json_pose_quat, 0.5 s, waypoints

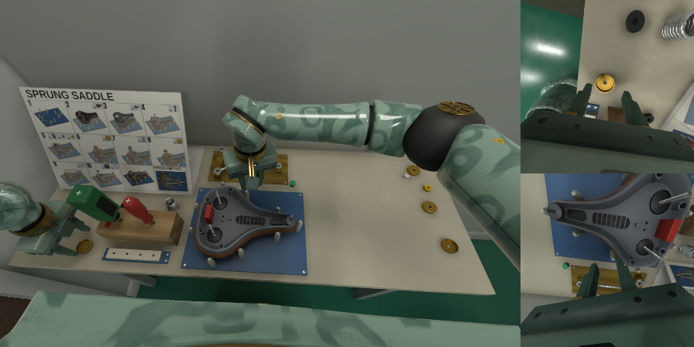R 422 47 124, -1 1 -100, -37 93 1, 32. L 274 485 36, 1 0 -100, 100 1 1, 54. Base. Camera 123 5 615, 56 3 -83, 6 -100 0
{"right": {"position": [0.422, 0.047, 0.124], "rotation": [0.002, 0.186, -0.983, -0.005], "gripper": 0.032}, "left": {"position": [0.274, 0.485, 0.036], "rotation": [0.003, 0.704, 0.710, 0.001], "gripper": 0.054}, "base": [0.000, 0.000, 0.000]}

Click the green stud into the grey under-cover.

{"right": {"position": [0.494, -0.061, 0.075], "rotation": [0.001, 0.335, -0.942, -0.004]}, "left": {"rotation": [0.003, 0.704, 0.710, 0.002]}}
